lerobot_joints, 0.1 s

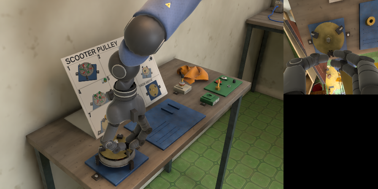R joints 133 -1 -118 108 -50 32 -52, 605 183 93, 1 -2 -100, -31 -95 2, 7, tips 0 -17 159, 15 16 161, -15 10 159. Torso joints 539. Base. Camera 194 655 642, 52 -68 -51, -80 -61 1
{"j1.pos": 133.2, "j2.pos": -1.3, "j3.pos": -118.4, "j4.pos": 108.4, "j5.pos": -50.5, "j6.pos": 32.0, "j7.pos": -52.3, "grip.pos": 5, "thumb_x.pos": 0.0, "thumb_y.pos": -17.1, "thumb_z.pos": 158.8, "index_x.pos": 15.2, "index_y.pos": 16.0, "index_z.pos": 160.5, "middle_x.pos": -15.2, "middle_y.pos": 9.7, "middle_z.pos": 159.4, "t1.pos": 538.6, "forward.pos": 0.0, "left.pos": 0.0, "turn_left.pos": 0.0}

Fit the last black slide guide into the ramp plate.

{"j1.pos": 133.0, "j2.pos": -1.5, "j3.pos": -118.5, "j4.pos": 108.6, "j5.pos": -50.5, "j6.pos": 31.6, "j7.pos": -52.1, "grip.pos": 2, "thumb_x.pos": 0.0, "thumb_y.pos": -15.0, "thumb_z.pos": 157.7, "index_x.pos": 15.2, "index_y.pos": 13.0, "index_z.pos": 159.0, "middle_x.pos": -15.2, "middle_y.pos": 10.7, "middle_z.pos": 159.5, "t1.pos": 538.6, "forward.pos": 0.0, "left.pos": -0.1, "turn_left.pos": 0.0}
